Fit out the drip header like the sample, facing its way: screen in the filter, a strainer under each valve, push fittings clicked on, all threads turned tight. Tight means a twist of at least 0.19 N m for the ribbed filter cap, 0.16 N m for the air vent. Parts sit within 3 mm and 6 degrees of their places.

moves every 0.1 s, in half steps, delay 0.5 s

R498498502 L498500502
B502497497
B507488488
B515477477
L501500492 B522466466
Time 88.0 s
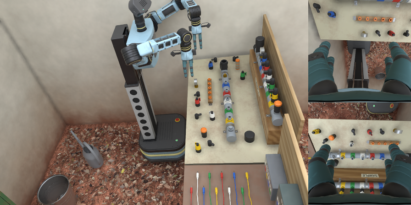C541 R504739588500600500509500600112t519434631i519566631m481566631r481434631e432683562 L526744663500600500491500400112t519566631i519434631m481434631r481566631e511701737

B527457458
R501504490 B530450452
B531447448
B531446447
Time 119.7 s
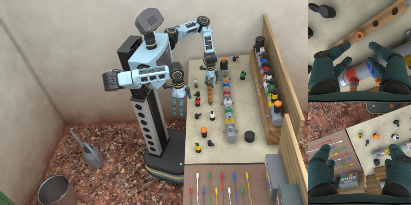C541 R489739512500600500542500591112t519434631i519566631m481566631r481434631e412683511 L541815634500600500562500578034t519525631i519475631m481475631r481525631e538736706

L498528500500498502500t500494498i500509498m500509498r500491498
L498544500t500498499i500503499m500503499r500497499
L498550500t500496499i500507498m500506498r500494498
L498546502t500501501i500498501m500498501r500502501
L498536502
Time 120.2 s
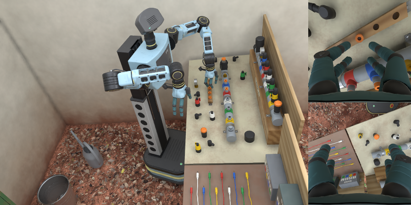C541 R489739512500600500542500591112t519434631i519566631m481566631r481434631e412683511 L540816634500600500560500580034t519525631i519475631m481475631r481525631e538737707

L498522502
hold
hold
Lm500499500
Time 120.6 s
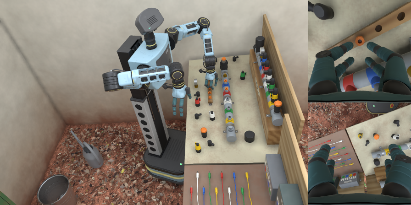C541 R489739512500600500542500591112t519434631i519566631m481566631r481434631e412683511 L540821634499600500560500580025t519521630i519480630m481481630r481520630e538739705

hold
hold
Lt500498501i500502500
hold
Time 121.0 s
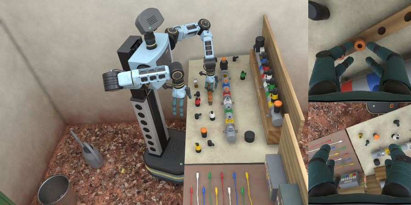C541 R489739512500600500542500591112t519434631i519566631m481566631r481434631e412683511 L540826634499600500560500580027t519522631i519479631m481479631r481521631e539741704

Lt500498501
Lt500497500i500502500
Lt500496500
Lt500496500i500502500
Lt500496500i500502500
Lt500495499i500502500
Lt500495499
Lt500494499
Li500502500
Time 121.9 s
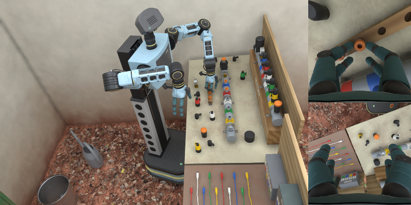C541 R489739512500600500542500591112t519434631i519566631m481566631r481434631e412683511 L540826634499600500560500580021t519518632i519481631m481478631r481522631e539741704

Lt500495498
Li500503500
Li500504499
L498492500t500497499i500505499
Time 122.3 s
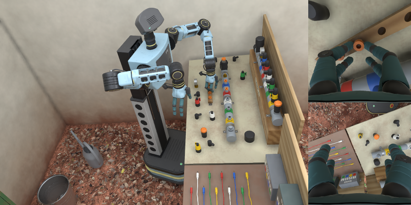C541 R489739512500600500542500591112t519434631i519566631m481566631r481434631e412683511 L540826634499600500560500580017t519514632i519481631m481478631r481522631e539741704

L498476500
L501452494
L506426485
L516412463500498500500e518470482
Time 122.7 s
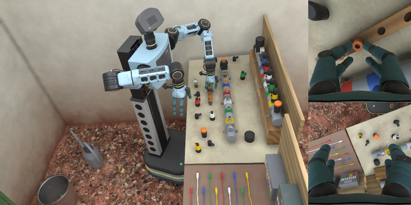C541 R489739512500600500542500591112t519434631i519566631m481566631r481434631e412683511 L540826634499600500560500580016t519512631i519480632m481478631r481522631e539741704

L531410437e533472453
L544418410500496500500e546474425
L552428391e548486405
L555440381500496500500e546488392
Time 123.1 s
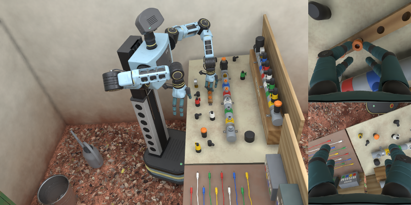C541 R489739512500600500542500591112t519434631i519566631m481566631r481434631e412683511 L540823634499600500560500580016t519512631i519480632m481478631r481522631e538740705

L555450377
L558462375498496500500
L558470373498496500500
L555486381
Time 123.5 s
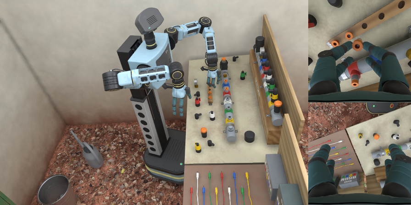C541 R489739512500600500542500591112t519434631i519566631m481566631r481434631e412683511 L544810626499600500559500581016t519512631i519480632m481478631r481522631e543736700

L547504396498496498500
L534514423
L521512456
hold
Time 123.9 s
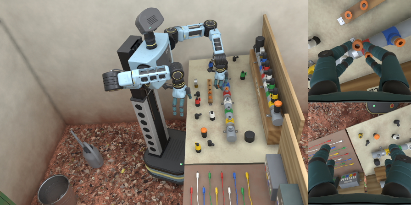C541 R489739512500600500542500591112t519434631i519566631m481566631r481434631e412683511 L554801606499600501557500582016t519512631i519480632m481478631r481522631e549734681

hold
hold
hold
hold
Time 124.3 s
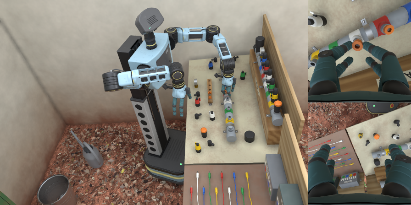C541 R489739511500600500542500591112t519434631i519566631m481566631r481434631e412683511 L562800589498600501555500583016t519512631i519480632m481478631r481522631e551735664

hold
L499502506498500502500
L501506508494500503500
L503510510491500505500
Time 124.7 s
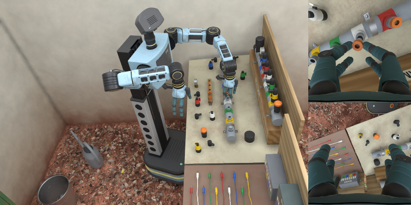C541 R489739512500600500542500591112t519434631i519566631m481566631r481434631e412683511 L563801586499600500555500583016t519512631i519480632m481478631r481522631e550735661

L503512510491500505500
L503516508
L501520506
L500524504498500500500
L498526502
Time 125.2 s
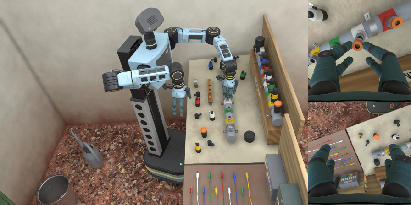C541 R489739511500600500542500591112t519434631i519566631m481566631r481434631e412683511 L563802587498600499555502583016t519512631i519480632m481478631r481522631e551736662

L498526502
L500524502
L500516502
hold
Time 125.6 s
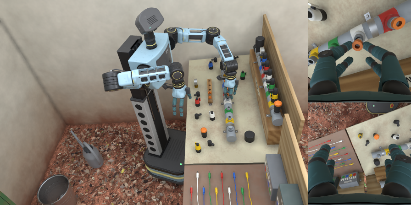C541 R489739512500600500542500591112t519434631i519566631m481566631r481434631e412683511 L564805587496600496555506583016t519512631i519480632m481478631r481522631e550737664

L498504504
hold
hold
hold
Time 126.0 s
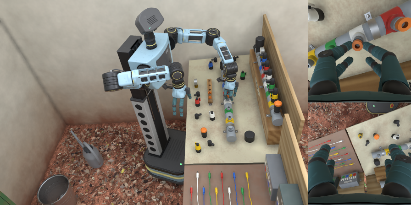C541 R489739512500600500542500591112t519434631i519566631m481566631r481434631e412683511 L564809587497600495555506583016t519512631i519480632m481478631r481522631e550739664

L500500502t500499500i500503500
Lt500500499i500501500
L500502502t500502500i500498500m500498500r500502500
Lt500504500i500496500m500495500r500505500
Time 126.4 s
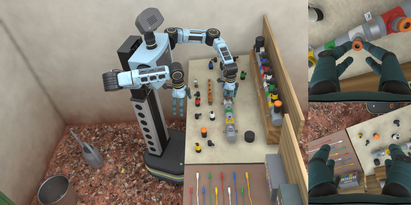C541 R489739512500600500542500591112t519434631i519566631m481566631r481434631e412683511 L564810587497600495555506583016t519512631i519480632m481478631r481522631e550740664

Lt500513500i500492499m500492500r500508500
L498496502t500511500i500494499m500496500r500504500
L498478504i500498499m500501500r500499500
L493456507i500501499
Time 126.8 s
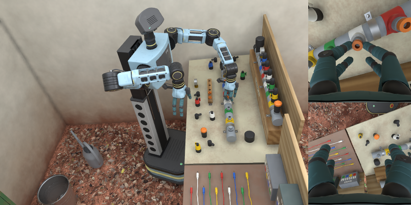C541 R489739512500600500542500591112t519434631i519566631m481566631r481434631e412683511 L564810587497600495555506583017t519513631i519479633m481478631r481522631e550740664

L479438530502502498500r500498500
L460432554
L441448584502504498500i500501500
L427472603504504498500e494476598
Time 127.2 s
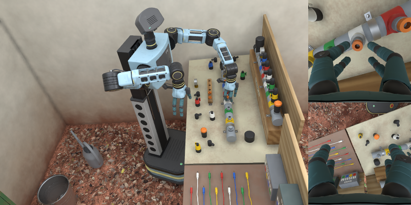C541 R489739512500600500542500591112t519434631i519566631m481566631r481434631e412683511 L564810588497600495555506583035t519524631i519473632m481472631r481528631e550740664

L420502612504506498500
L417526614506506499500
L420548608
L425566599504504500500
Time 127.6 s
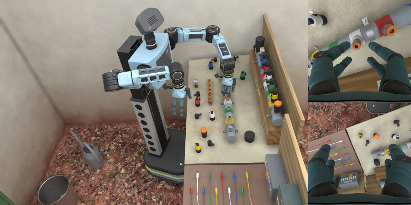C541 R489739511500600500542499591112t519434631i519566631m481566631r481434631e412683511 L560801592498600496556505583035t519525631i519474631m481475631r481525631e551737668

L440580576504504500500
L458582554
L475560529
L488534515
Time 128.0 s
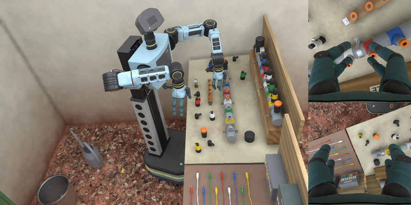C541 R489739512500600500542500591112t519434631i519566631m481566631r481434631e412683511 L548801609500600497558502581034t519525631i519475631m481475631r481525631e549734684

hold
hold
hold
hold
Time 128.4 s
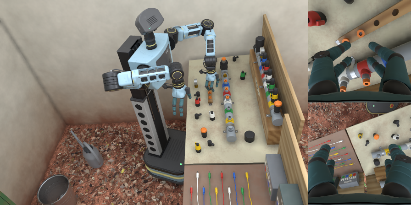C541 R489739512500600500542500591112t519434631i519566631m481566631r481434631e412683511 L539813621500600499560501580034t519525631i519475631m481475631r481525631e545738695

L498512500t500498499i500504499m500503499r500497499
L498528500t500494499i500509498m500508498r500491498
L498542500t500498500i500503500m500502500r500498500
L498548502502502498500t500496499i500506499m500506499r500494499
L498544502t500501501i500498501m500499501r500502501
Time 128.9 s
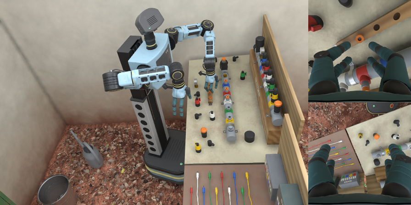C541 R489739512500600500542500591112t519434631i519566631m481566631r481434631e412683511 L538816622500600500560501580034t519525631i519475631m481475631r481525631e544740696

L498536502
L500522502500500500500
hold
hold
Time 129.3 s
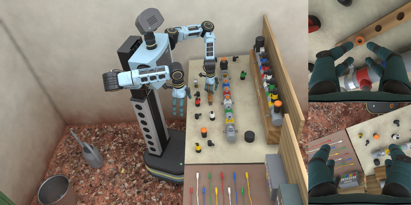C541 R489739512500600500542500591112t519434631i519566631m481566631r481434631e412683511 L538821622499600500560501580025t519522631i519480630m481479630r481521630e544741695

L498500502
hold
hold
Lt500497501i500502500
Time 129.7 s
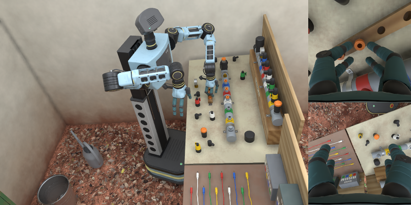C541 R489739512500600500542500591112t519434631i519566631m481566631r481434631e412683511 L538826622500600501560499580027t519522631i519479631m481479631r481522631e544744693

hold
Lt500497500
Lt500495500i500502500
Li500502500
Lt500496499i500502500
Lt500495499i500502500
Lt500495499i500502500
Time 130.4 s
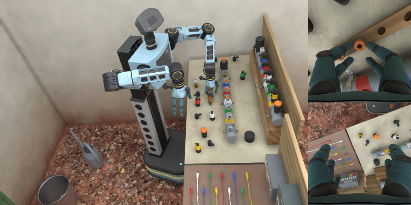C541 R489739512500600500542500591112t519434631i519566631m481566631r481434631e412683511 L538826622500600501560500580025t519520632i519480631m481479631r481522631e544744693

hold
Lt500495499
hold
hold
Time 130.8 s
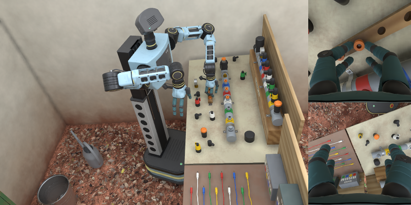C541 R489739512500600500542500591112t519434631i519566631m481566631r481434631e412683511 L538826622500600501560500580018t519516632i519481631m481479631r481522631e544744693

L498482500e504484500
L500460498e504478502
L506432483e509472495
L514410463500498500500e516466480
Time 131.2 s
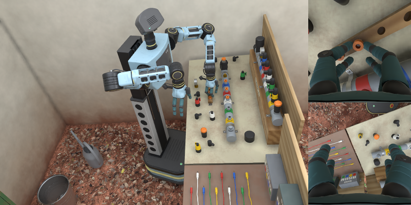C541 R489739512500600500542500591112t519434631i519566631m481566631r481434631e412683511 L538826622500600501560500580016t519513632i519481632m481479631r481522631e544744693

L528406431
L537412401500496500500
L545426380
L551438367500496500500
